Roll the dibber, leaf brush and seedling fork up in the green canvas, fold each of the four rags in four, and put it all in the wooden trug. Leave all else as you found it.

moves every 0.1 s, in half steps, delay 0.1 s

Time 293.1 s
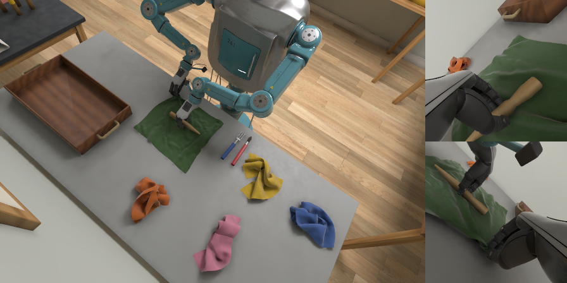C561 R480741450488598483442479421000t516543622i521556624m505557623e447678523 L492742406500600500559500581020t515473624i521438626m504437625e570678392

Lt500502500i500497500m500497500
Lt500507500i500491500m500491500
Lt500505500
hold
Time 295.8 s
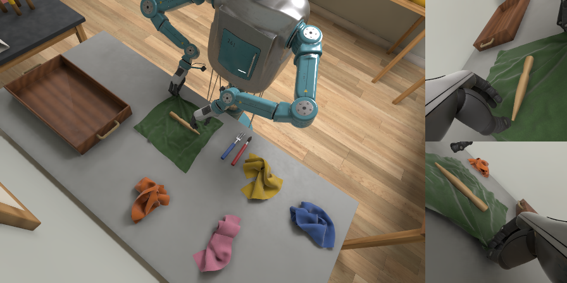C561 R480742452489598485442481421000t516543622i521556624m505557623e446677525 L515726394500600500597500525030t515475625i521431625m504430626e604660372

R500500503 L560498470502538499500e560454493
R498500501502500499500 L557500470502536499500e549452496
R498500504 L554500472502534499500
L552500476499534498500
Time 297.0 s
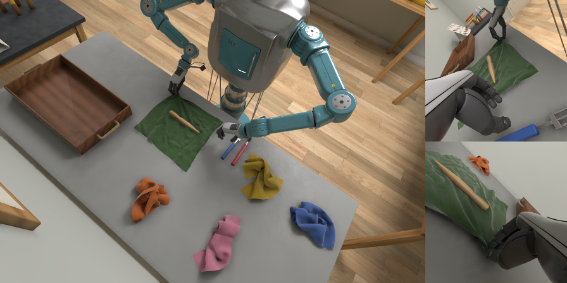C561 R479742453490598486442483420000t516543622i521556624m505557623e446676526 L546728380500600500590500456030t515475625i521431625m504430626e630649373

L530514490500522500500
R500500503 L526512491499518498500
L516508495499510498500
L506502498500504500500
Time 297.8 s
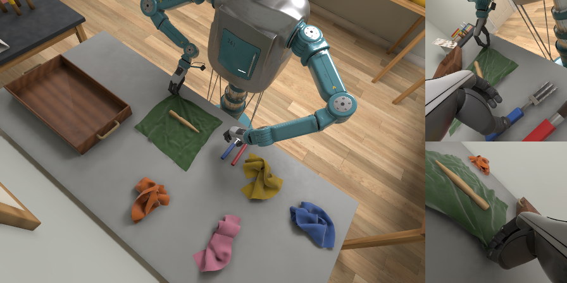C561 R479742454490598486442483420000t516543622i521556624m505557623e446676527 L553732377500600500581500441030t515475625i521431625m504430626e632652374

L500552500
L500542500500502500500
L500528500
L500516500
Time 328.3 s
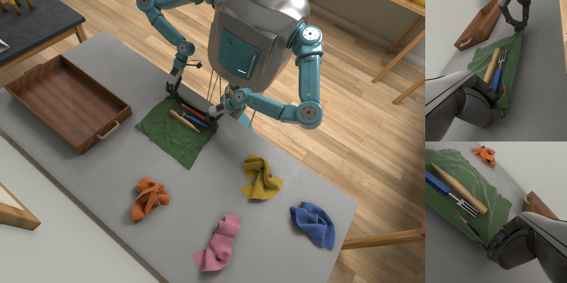C561 R477736450501600502441502419000t516543622i521556624m505557623e443670523 L530737410505600506598494519000t516458622i521445624m504443624e610665373

R480488473519500486500 L478490474519490486500
R480494473519500486500 L478496471518488484500e470470493
R480498473519500486500 L478498471517488482500
R478500471519500486500 L478500471517488482500
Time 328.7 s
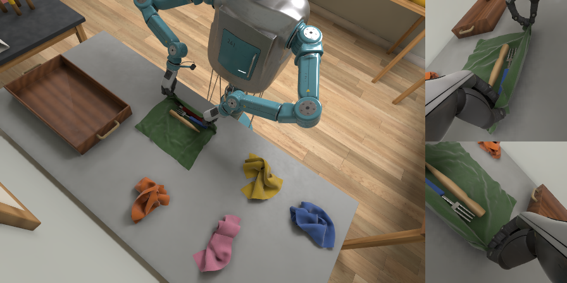C561 R474734445511598515442519421000t516543622i521556624m505557623e441666517 L526735405515597519595480525000t516458622i521445624m504443624e605659372

R478502471519500486500e497484462 L478502471515488484500
R478502471518500487500 L480502470515490484500
R480500473518500487500 L481502472515490484500
R481502474518500487500 L481502474515490484500
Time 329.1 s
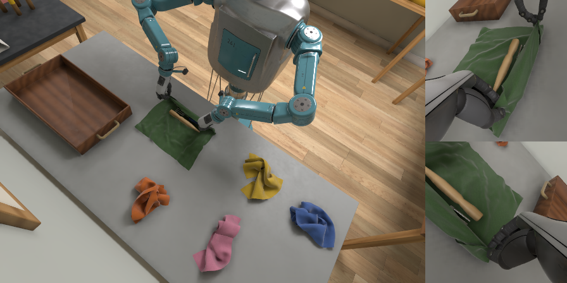C561 R470734440521594528445535424000t516543622i521556624m505557623e441664510 L522735399525591532589466529000t516458622i521445624m504445623e598656372

R482504476518500487500 L483504478514490482500
R483504478516500488500 L484504479512490483500
R484504479514500489500 L484504479511492484500
R487506482514500492500 L487506482510492487500
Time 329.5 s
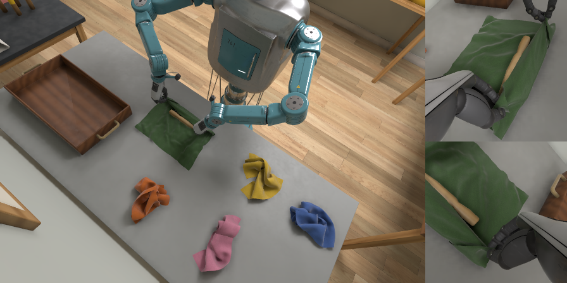C561 R466734435529587540449549430000t516543622i521556624m505557623e442663502 L519735395532584543582452531000t516458622i521445624m504445623e592657373

R488506484512500493500 L488506484510494487500
R489504486510500493500 L489506486509494488500
R490504487510500493500 L490506487506494491500
L495504494504496495500
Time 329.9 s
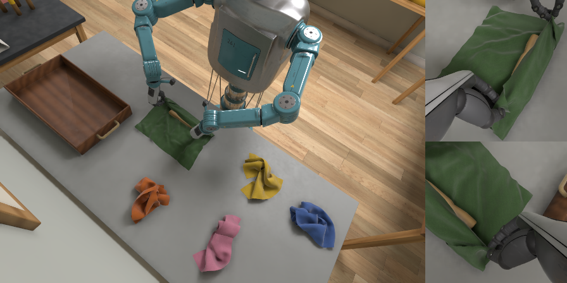C561 R464735432534581547452558434000t516543622i521556624m505557623e443664496 L517736392538578551576443531000t516458622i521445624m504445623e586659375

hold
hold
R498500501
hold
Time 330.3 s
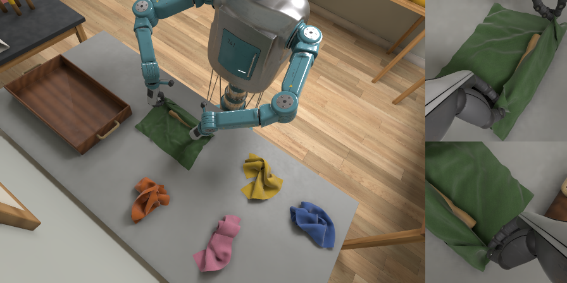C561 R464735432535580549453560435000t516543622i521556624m505557623e444664494 L516737392538576552575441531000t516458622i521445624m504445623e584660376

hold
hold
hold
R498500497502500499500 L498500497502500499500
R494500492503500498500 L496500495
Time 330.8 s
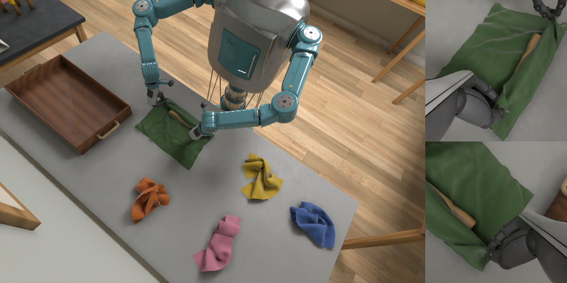C561 R464735432535580549453560435000t516543622i521556624m505557623e444664494 L516737391538576552575441531000t516458622i521445624m504445623e584660376

R492502489 L495500494500500497500
R493502490503500498500 L495500494500500497500
R494502489 L494500495500498497500
R493500490502500499500 L494502495
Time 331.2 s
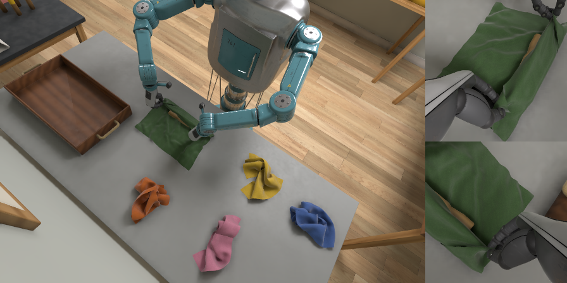C561 R462736430537578550454562437000t516543622i521556624m505557623e445664492 L515737390539575553574440531000t516458622i521445624m504445623e583660377

R493502490502500499500 L495502494502498499500
R493502490503500498500 L495500494503498498500
R494502489 L495500494
R493502490502500499500 L495500494500500497500
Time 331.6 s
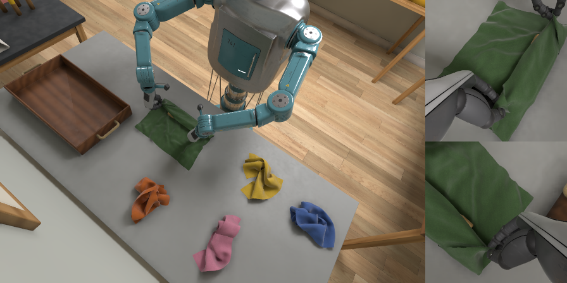C561 R461736428537577552455564438000t516543622i521556624m505557623e446665489 L514737389540574555572438531000t515458622i521445624m504445623e581661378

R493502490502500499500 L495502494500500497500
R492504489503502498500 L495502494500498497500
R492504489 L495502494500498497500
R493504490503500498500 L495500494
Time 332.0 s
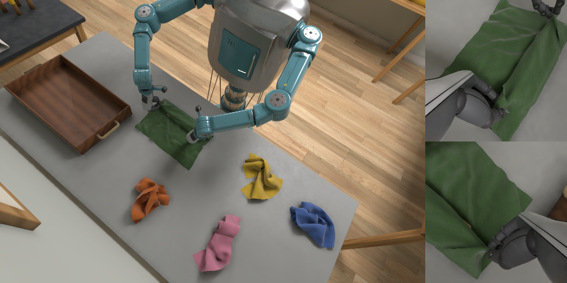C561 R459737426539575553455566439000t516543622i521556624m505557623e447665486 L514737388541573555571437531000t515458622i521445624m504445623e579661379

R493504490 L495502494502500499500
R493504490502500499500 L495502494503498498500
R494504492502500499500 L495502494
R494506492503500498500 L496502495500500497500
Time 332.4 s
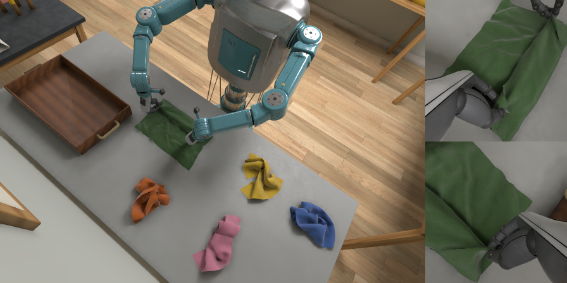C561 R458737424540574554456567440000t516543622i521556624m505557623e449666483 L512737386541571557570435531000t515458622i521445624m504445623e577662380

R494506492 L496504495
R494508492 L496504495502500499500
R494508492502500499500 L495504494
R495508494 L496504495502500499500
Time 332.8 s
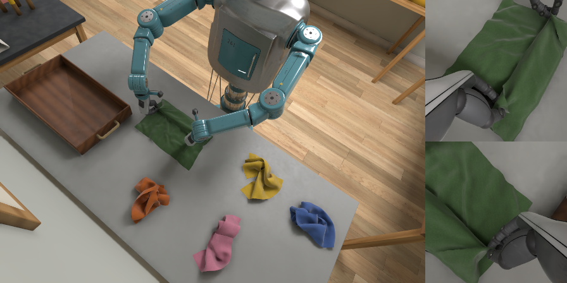C561 R457739422541573555457568441000t516543622i521556624m505557623e451666480 L512738385542570557569434530000t515458622i521445624m504445623e575663382

R495508494 L496504495502500499500
R492510493502500499500 L496504495502500499500
R495508494 L495504496
L498504497
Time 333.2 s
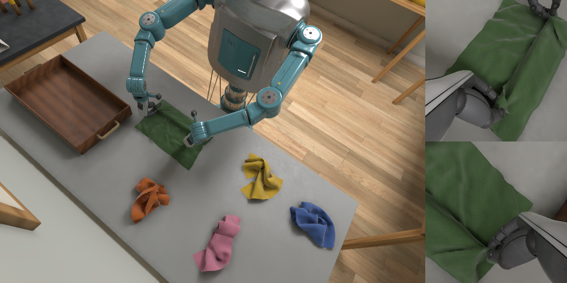C561 R456740421542572556458570442000t516543622i521556624m505557623e453667477 L511739385543570558568433530000t515458622i521445624m504445623e572664383

hold
R500500500
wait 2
R500502500498500501500 L502502499497498500500
R501504502495500504500 L503504500492498503500
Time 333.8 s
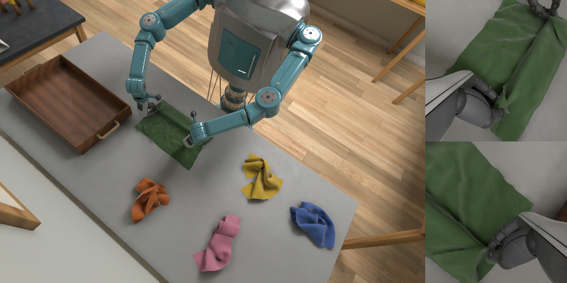C561 R455741420542572556458570442000t516543622i521556624m505557623e454667477 L511739384543570558568433530000t515458622i521445624m504445623e572664384

R502504503492500506500 L506506501486496505500e523484480
R504504505492500506500 L507506502486496505500
R505504506494498505500 L507504502491496504500
R504504509 L506504505
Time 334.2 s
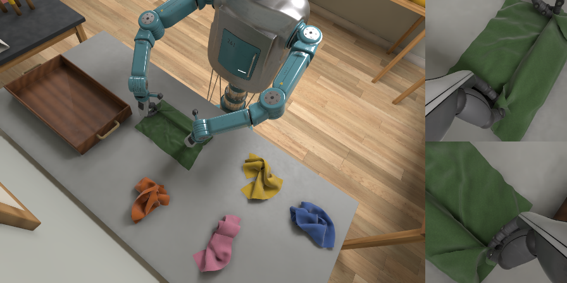C561 R456741421539575553455566439000t516543622i521556624m505557623e452667480 L512740384539575553569438536000t515458622i521445624m504445623e575662381

R507502510e492494509 L506502505498500501500
R507502510 L508502507
R507502510 L508500507
R507502510 L506500508
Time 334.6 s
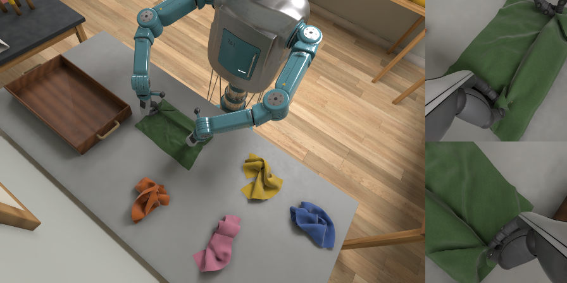C561 R457742422537577552455564438000t516543622i521556624m505556623e450667482 L513741385538576552570439538000t515458622i521445624m504445623e578661379

R508502511 L505500506
R507502512 L506500508
R504502509 L505500506
R504502505
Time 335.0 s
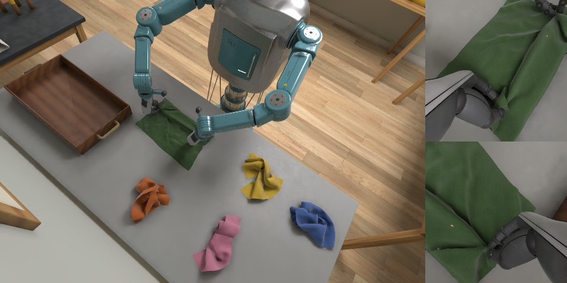C561 R458742424537577552455564438000t516543622i521556624m505556623e449667484 L514741387538576552570439538000t515458622i521445624m504445623e580661379

hold
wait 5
Rt500501499i500498499m500502501 Lt501497499i500503499m500498501
Rt500494501i500503501m500505502 Lt500505501i500497500m500494501
Rt499488502i500508501m500508502 Lt500512502i500492501m500492502
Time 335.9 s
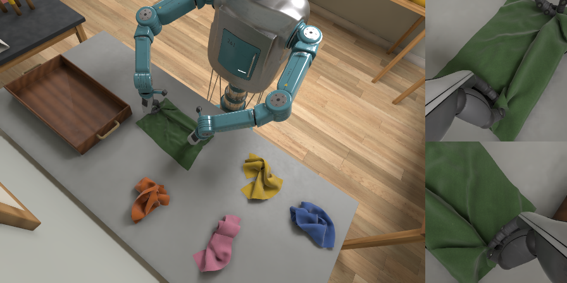C561 R459742425538577552455564438000t516542622i521556624m505556623e449667485 L515741387538576552570439538000t516458622i521444624m504444624e580661378

Rt500487502i500509501m499509502 Lt500513502i500491501m500493501
Ri500506500m499510502 Lm500493502
Rm499510503 Lm500494502
Rt500499500i500502501m500511503 Lm500494502
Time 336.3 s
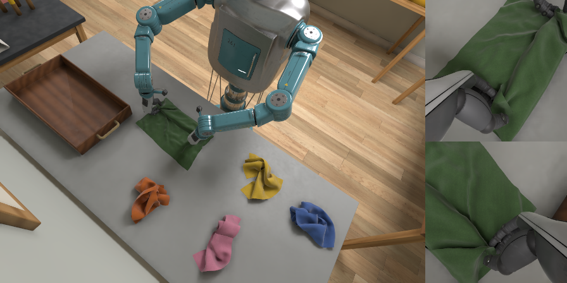C561 R459741425538577552455564438016t515530624i521563625m504559623e449667485 L515741388538576552570439538018t515470624i521436625m504439624e580661378

Rm500511503 Lm500494502
Ri500502501m500512503 Lm500493501
Rm499513503 Lm500493502
hold
Ri500502501m499514504 Lm499493502
hold
R491504502t500499500i500503500m500515504 L505502494m499492502
R476500505i501504500m500516503 L511498482
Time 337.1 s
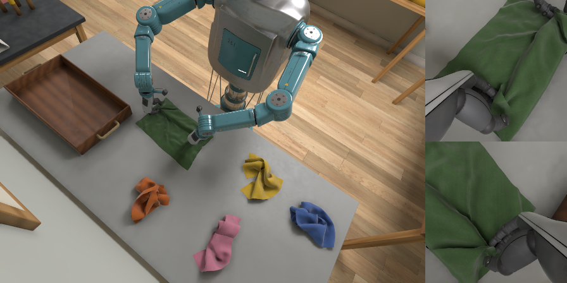C561 R459741425537577552455564438019t515529624i521564626m504562624e449667485 L515740388538577552570440538020t516471624i521435625m504436625e580661378

R466492508t500495500i501507500m500519503 L518490471t500505500i500496500m499488501
R466484508i500504500m500518502 L522482466
R472472506i500502500m499515501 L522472463m500493500
R478456501m499508500 L521462464m501503499
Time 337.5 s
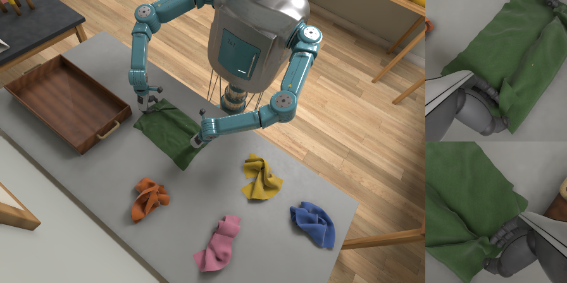C561 R453738426538577552455564438034t515525624i521570626m504578627e447665487 L518738382538577552570439538032t515475624i521432625m503425626e583659376

R484452499497500502500t500494500i500504500m500500499 L519460466497502502500t500505500i500494500m501501499
R493460500490498507500m500493499 L517466470493506508500
R501472502481496512500m500492499 L517476472488512514500m500499500e536476485
R506476501475496516500m500494499 L517482472484516519500e544478485
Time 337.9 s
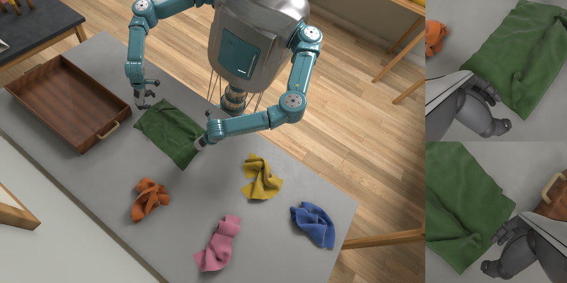C561 R451730426534580548453559434041t515520624i521573626m504579626e445661490 L522730375536580548573443538038t515479624i521427625m504426625e589655374

R508478501472496519500 L515486474483516520500
R514480502469496518500 L515486476481518522500
R520484500469494518500e488490547 L515486476481518522500
R523486498469494518500 L514488479481518522500
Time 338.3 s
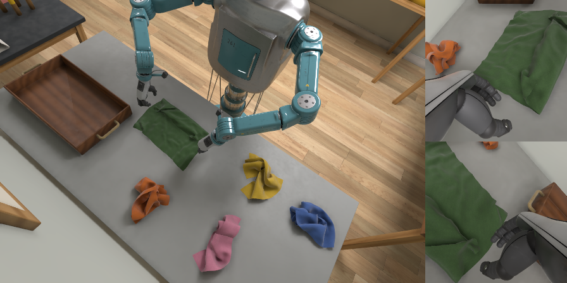C561 R452726426522593531449537422040t515519624i521574626m504575625e441659500 L525728369529590533585460534039t515480624i521426625m504425626e599651371

R526488495472494519500 L512490479481518522500
R530490497472496519500 L510492483481516522500
R533492498472496516500 L509494486483516520500
R535494496474496515500 L509496488484516519500
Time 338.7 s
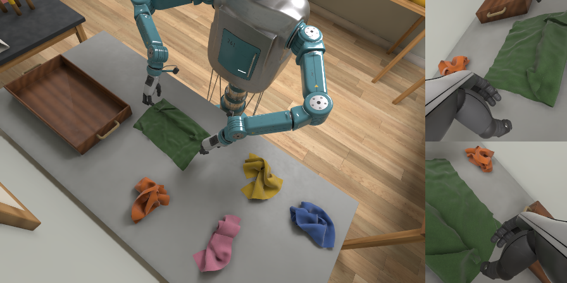C561 R458724424507599511449513415041t515519624i521574626m504575625e440659507 L527726364517597517594478528040t515480624i521426625m504425626e608650370

R539498496476494515500 L506496491486514518500
R539498496478496514500 L502498493488512517500
R538498494480496513500 L502498493488510514500
R536500495481496512500 L502500496490510513500
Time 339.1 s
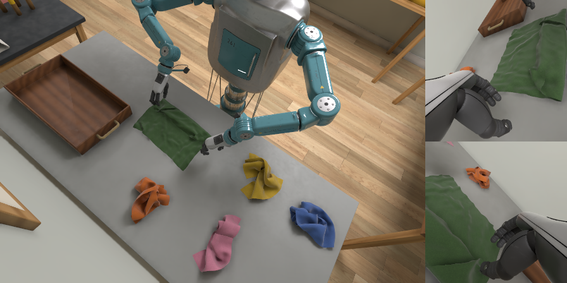C561 R465723423497600493451493413041t515519624i521574626m504575625e441663510 L528725362506600506598493520040t515480624i521426625m504425626e616651370

R529500496486498508500 L500500497493508510500
R516500498 L500500500496504505500
R504500499498500501500
hold
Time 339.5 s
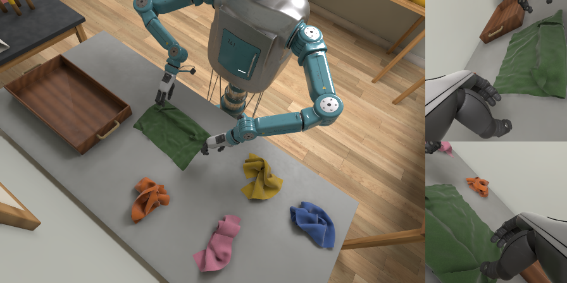C561 R470722422493599485453483413041t515519624i521574626m504575625e442667509 L528725361501600501599499515040t515480624i521426625m504425626e619652371

L500502500500500500500
Ri500501500
Rt512506501i500510500m500503501
Rt538525494i502531496m500515503
Rt552546479i504555483m500549497
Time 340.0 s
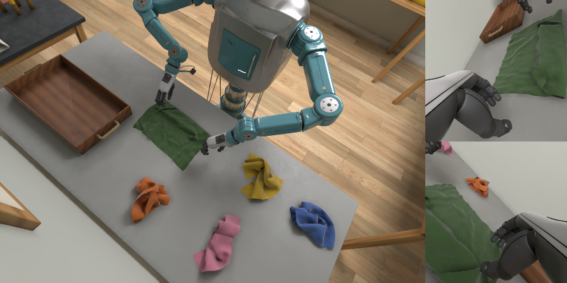C561 R470722422492599485453483413041t517520624i521576626m504575625e442667509 L528725361501600501599499515040t515480624i521426625m504425626e619652371

Rt541562462i504553477m500566483
Rt506565454i503538476m501554480
Rt490545466i502517486
Rt486523483i501508492m501511491
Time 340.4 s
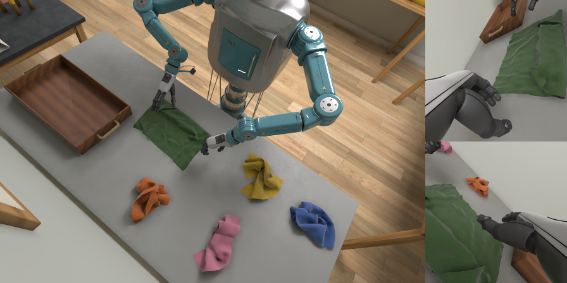C561 R470722422492599485453483413042t572580592i526635606m504638615e442667509 L528725361501600501599499515040t515480624i521426625m504425626e619652371

Rt492507495i501504496m500508492
R502502499t495503499m500507493
R518512497495502504500t497501500
R538522491490504507500e515530474
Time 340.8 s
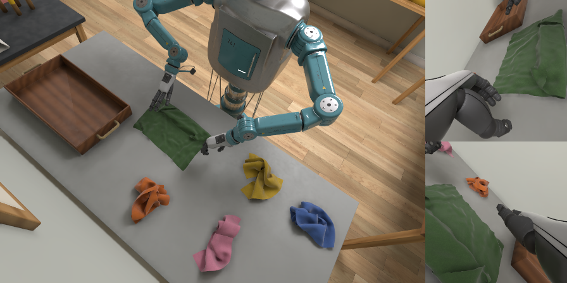C561 R470723422492599485453483413029t557603574i527643597m505652604e442667509 L528725361501600501599499515040t515480624i521426625m504425626e619652371

R557534490487506510500e527548462
R565540486483508510500e537562460
R569550488481508512500e548574461
R568556491480508513500e556574465 Le499494498
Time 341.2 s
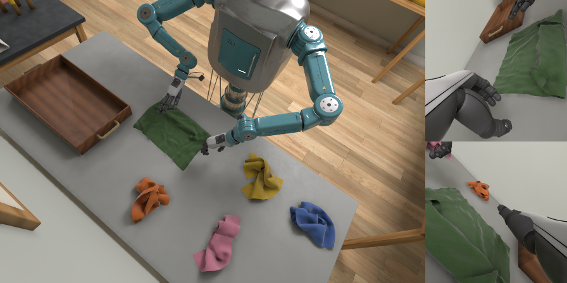C561 R480729420486596477451473417030t555604575i527643597m505653602e447677503 L528725361501600501599499515040t515480624i521426625m504425626e619652371

R564560495481508512500e560570470
R558560497483508510500e561562474
R547556500487508510500e557552480
R537548500490506507500
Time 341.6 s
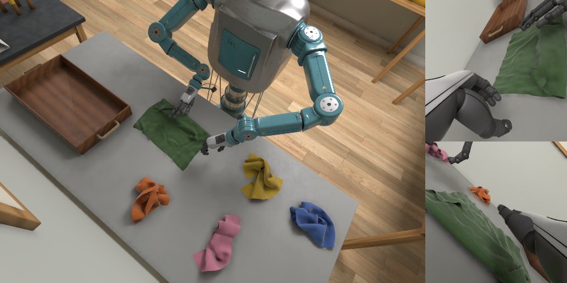C561 R493741418476591466449458425030t556604575i527643597m505653602e459691496 L528725361501600501599499515040t515480624i521426625m504425626e619651371

R523530500494504505500
R508512501
hold
hold
